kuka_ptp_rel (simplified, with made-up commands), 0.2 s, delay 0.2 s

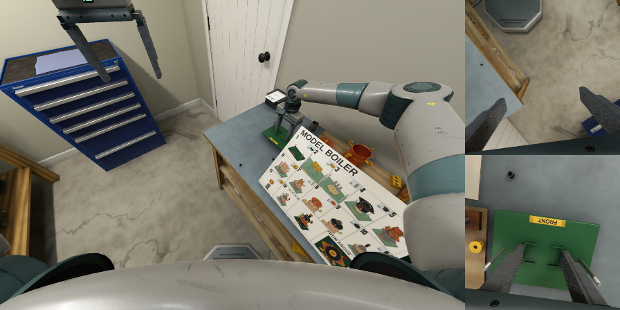R joints 86 33 -108 72 -87 70 -86, 717 -271 43, 0 0 -100, 81 58 -1, 64. L joints 127 45 -106 99 -63 97 -119, 568 275 442, 0 0 -100, -16 99 0, 128. Torso joints 741. Base. Camera 133 -1 657, 59 0 -81, 0 -100 0

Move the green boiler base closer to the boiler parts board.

R: PTP_REL {A1 -0.67, A2 -0.35, A3 -0.03, A4 -0.72, A5 -0.20, A6 -0.49, A7 -0.25}
R: GRIP(54.1)
